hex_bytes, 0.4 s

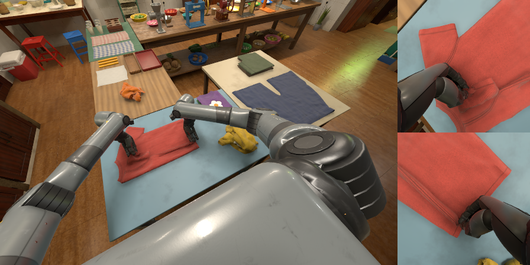R -34 657 384, 38 58 -72, -27 81 52, 0, tips 15 49 120, 24 56 125, 6 53 124, -13 50 121. L -351 659 304, 34 64 -68, 29 -76 -58, 0, tips 17 -44 120, 24 -58 124, 6 -57 123, -13 -53 121. Base. Camera 688, 0 83 55, 100 0 0

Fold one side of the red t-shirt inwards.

7FC8077F6800800800FED7E874A86780D87284080083D8178028238007FD7F17F2800800800FFF7F187284680C7BC8278007DF812800800800800800800
